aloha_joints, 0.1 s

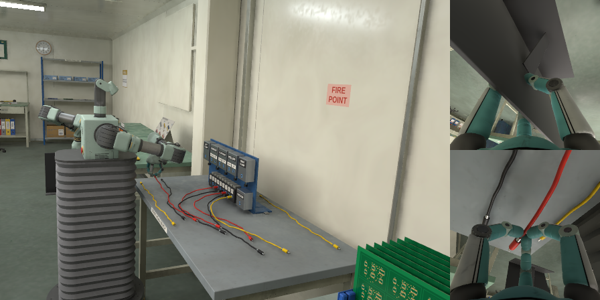R joints 74 2 -85 110 112 -113 -39, 343 109 53, 0 12 -99, -100 -4 0, 5, tips 0 -12 132, 10 7 131, -6 6 132. L joints 78 147 -106 112 -123 68 -136, -64 678 51, -2 25 -97, 3 -97 -25, 0, tips 0 7 146, 5 -6 146, -4 -6 145. Torso joints 374. Base. Camera -179 -2113 650, 40 90 -18, 91 -40 6
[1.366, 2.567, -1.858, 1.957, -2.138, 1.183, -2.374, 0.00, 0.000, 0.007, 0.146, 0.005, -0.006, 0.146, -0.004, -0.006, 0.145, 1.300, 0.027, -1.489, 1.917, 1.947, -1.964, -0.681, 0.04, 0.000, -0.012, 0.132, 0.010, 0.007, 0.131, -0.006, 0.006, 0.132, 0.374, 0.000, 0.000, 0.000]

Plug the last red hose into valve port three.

[1.360, 2.571, -1.850, 1.965, -2.138, 1.187, -2.372, 0.40, 0.000, -0.031, 0.114, -0.035, 0.021, 0.097, 0.034, 0.020, 0.099, 1.299, 0.028, -1.489, 1.918, 1.946, -1.963, -0.682, 0.00, 0.000, -0.008, 0.130, 0.008, 0.004, 0.129, -0.004, 0.003, 0.129, 0.374, 0.000, 0.000, 0.000]
